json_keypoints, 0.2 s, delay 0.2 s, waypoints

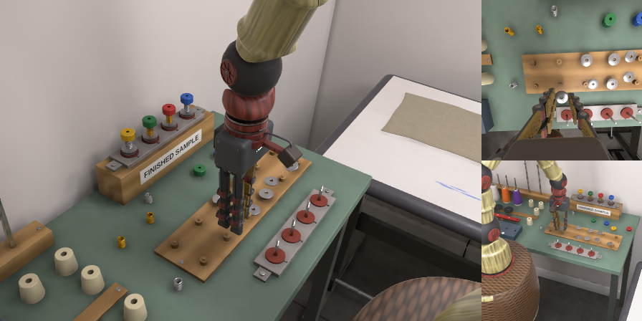R 440 -136 77, 0 0 -100, 3 -100 0, 28. Camera 147 349 623, 42 -68 -60, -82 -57 7
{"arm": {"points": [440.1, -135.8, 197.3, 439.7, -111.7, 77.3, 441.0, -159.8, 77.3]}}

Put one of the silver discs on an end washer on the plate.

{"arm": {"points": [371.5, -147.5, 202.0, 371.2, -126.0, 82.0, 372.3, -169.1, 82.0]}}
